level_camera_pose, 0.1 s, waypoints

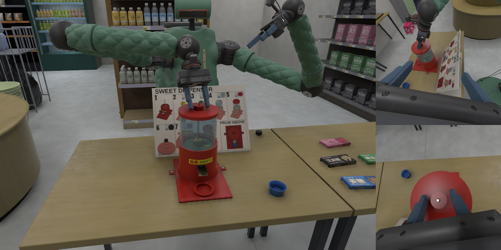R 37 280 773, 18 84 -51, -94 0 -34, 50. L 277 100 1024, -74 57 -34, -16 34 93, 110. Camera 556, 0 42 91, 100 1 0
R509570443518584449406500466050 L569525506426557466484534593110

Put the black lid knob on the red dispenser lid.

R506563448517584449405500468050 L572536508426557466484534593110
